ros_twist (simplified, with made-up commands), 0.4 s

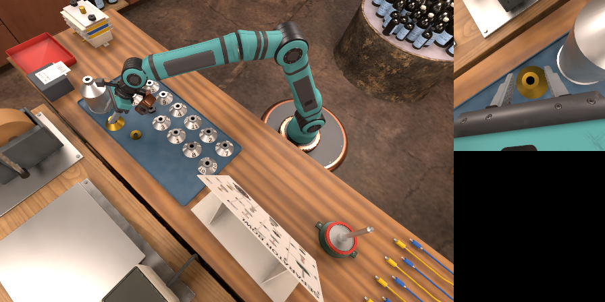R 994 -315 59, 64 -7 -77, -11 -99 0, 54. Base. Camera 961 377 874, -31 -35 -88, -84 53 8

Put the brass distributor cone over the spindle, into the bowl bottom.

twist: {linear: {x: 0.000, y: 0.004, z: 0.000}, angular: {x: 0.00, y: 0.00, z: 0.00}}
gripper: {position: 0.054}
cmd_vel: {linear: {x: 0.000, y: 0.000}, angular: {z: 0.000}}
